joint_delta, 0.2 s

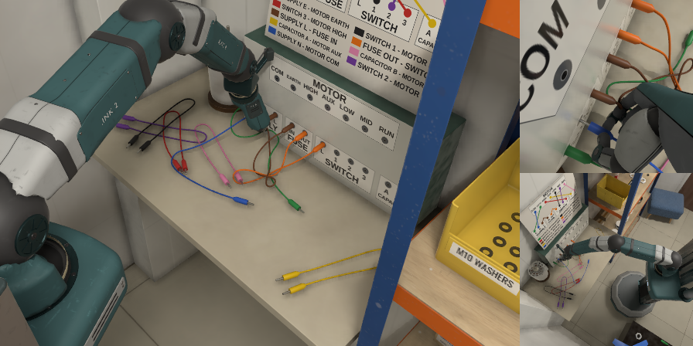R joints 8 73 62 27 129, 774 -87 873, 67 38 -64, -38 -57 -73, 0, tips 17 36 106, 18 56 109, 7 45 63. Torso joints 759. Base. Camera -258 -393 1717, 69 19 -70, 27 -96 1

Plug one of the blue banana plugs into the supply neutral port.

R501503495503498500t503520488i505481486m500500500 B500500500
